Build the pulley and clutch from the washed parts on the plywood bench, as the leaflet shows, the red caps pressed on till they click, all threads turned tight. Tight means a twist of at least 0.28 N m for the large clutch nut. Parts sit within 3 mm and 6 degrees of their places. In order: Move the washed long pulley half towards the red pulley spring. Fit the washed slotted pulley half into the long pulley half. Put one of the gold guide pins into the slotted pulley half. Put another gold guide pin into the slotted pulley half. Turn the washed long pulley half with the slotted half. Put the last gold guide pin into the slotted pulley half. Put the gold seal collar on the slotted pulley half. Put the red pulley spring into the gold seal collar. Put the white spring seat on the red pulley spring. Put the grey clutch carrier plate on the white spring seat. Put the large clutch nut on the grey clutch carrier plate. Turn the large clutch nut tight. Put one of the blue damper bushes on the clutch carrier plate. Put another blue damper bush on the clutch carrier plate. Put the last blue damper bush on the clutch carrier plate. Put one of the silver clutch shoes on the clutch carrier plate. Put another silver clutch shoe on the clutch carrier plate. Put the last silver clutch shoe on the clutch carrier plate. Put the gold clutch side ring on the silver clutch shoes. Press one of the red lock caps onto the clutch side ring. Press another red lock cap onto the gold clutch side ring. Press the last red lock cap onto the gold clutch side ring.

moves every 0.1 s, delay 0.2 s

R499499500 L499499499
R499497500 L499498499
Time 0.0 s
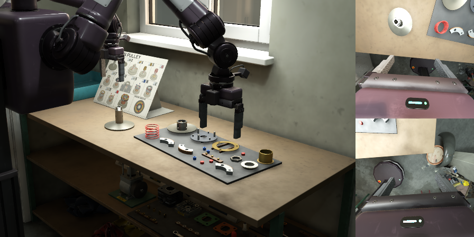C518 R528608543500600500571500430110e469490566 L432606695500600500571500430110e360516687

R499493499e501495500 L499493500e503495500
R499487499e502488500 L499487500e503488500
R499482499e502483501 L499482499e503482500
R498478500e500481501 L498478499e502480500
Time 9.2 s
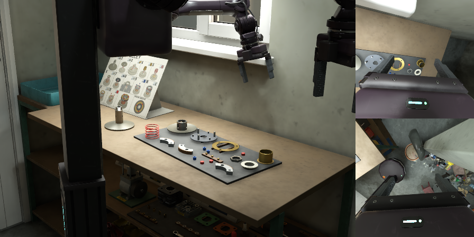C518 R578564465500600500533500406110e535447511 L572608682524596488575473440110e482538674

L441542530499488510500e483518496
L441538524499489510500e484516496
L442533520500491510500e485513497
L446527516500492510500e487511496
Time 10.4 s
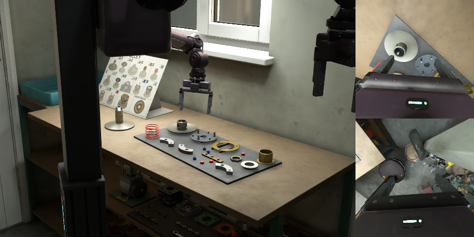C518 R578564465500600500533500406110e535447511 L516644706493599489596503471110e464552672

hold
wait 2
R499500499
L500498497
hold
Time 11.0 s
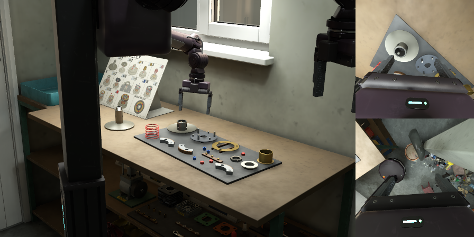C518 R578564465500600500533500406110e535447511 L516644706493599489596504471110e464552672

hold
L499499499
hold
hold
L502499499501500499500
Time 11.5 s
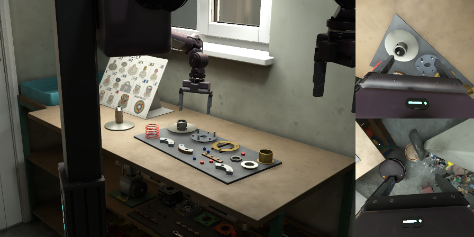C518 R578564465500600500533500406110e535447511 L516644705493599489596504471110e464552672

L506500501502499498500
L511502503504498496500e502506496
L515502505506497495500e500510493
L517502508508495494500e498512491
L518500513509493493500e496513489
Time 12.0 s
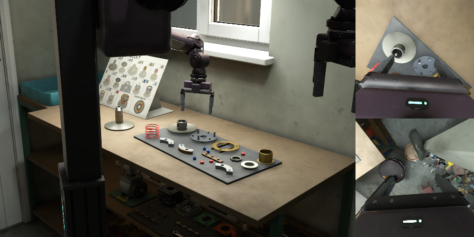C518 R578564465500600500533500406110e535447511 L520645707497600493596501473110e463554670

L515498517510490493500e494515488
L509496521511486493500e491517486
L500494526511482494500e489517484
L487492530511479496500e487517482
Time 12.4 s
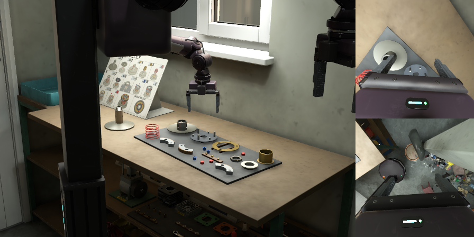C518 R578564465500600500533500406110e535447511 L527645713507599507599494486110e460560665

L471490533511475498500e484518480
L455490533509472500500e482517479
L439490530507470502500e481515479
L425490525505468504500e480513478
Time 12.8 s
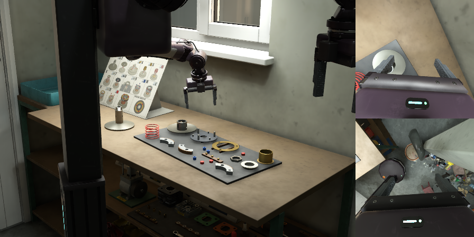C518 R578564465500600500533500406110e535447511 L519641727506597525598489519110e452568657

L415490517503467505500e479511478
L409489509502467506500e478509479
L409488500501468506500e478507481
L412488493500470506500e479505482
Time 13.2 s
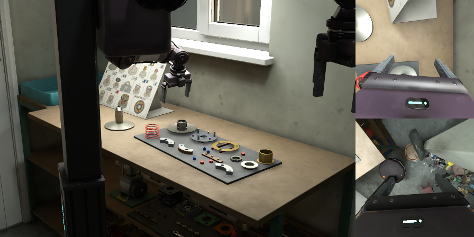C518 R578564465500600500533500406110e535447511 L486637737487595529578492562110e443573646

L420488488499473505500
L430487485498477504500
L442488484499480503500
L456490486499485503500
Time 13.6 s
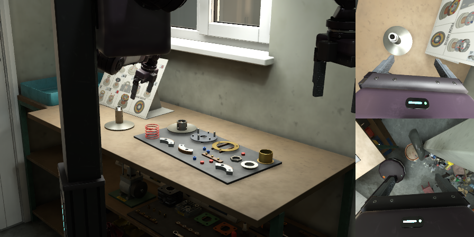C518 R578564465500600500533500406110e535447511 L449632734470594518545498589110e435575639

L471493489499490502500
L485496494500495501500
L495498498500498501500
hold
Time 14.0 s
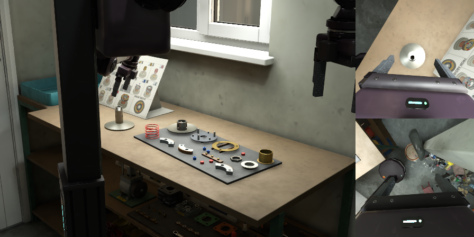C518 R578564465500600500533500406110e535447511 L432629729465593510526500597110e431576635

hold
L499499499
L499504499500500500460
L500518498501501500460
